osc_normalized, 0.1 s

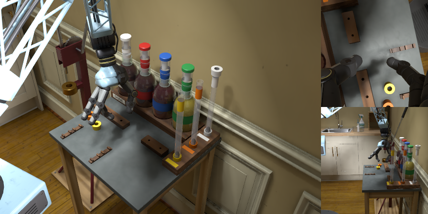R 651 32 139, -21 -35 -91, -87 50 1, 50, tips 0 -37 176, 30 118 163, 0 36 178, -30 125 157. Camera -108 -548 935, 68 37 -63, 49 -87 1

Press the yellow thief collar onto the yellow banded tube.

[-0.003, 0.135, -0.078, 0.113, -0.063, -0.050, 0.34, 0.000, 0.000, 0.000, 0.000, 0.016, -0.011, 0.000, 0.000, 0.000, 0.000, 0.000, 0.000]
